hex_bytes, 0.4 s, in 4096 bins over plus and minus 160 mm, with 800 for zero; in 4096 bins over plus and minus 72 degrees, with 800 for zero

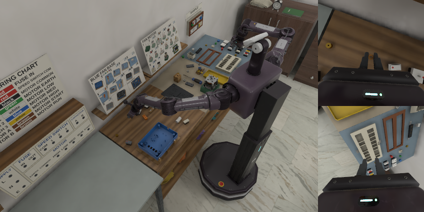R 577 1202 1660, -5 94 34, -59 -30 75, 24. L -312 1371 1101, -47 86 20, 39 0 92, 15. Base. Camera 1440, -5 76 65, 100 6 0

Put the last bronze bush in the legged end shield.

800800800800800800C8063EB6752679B7FA8B4FFF800800800
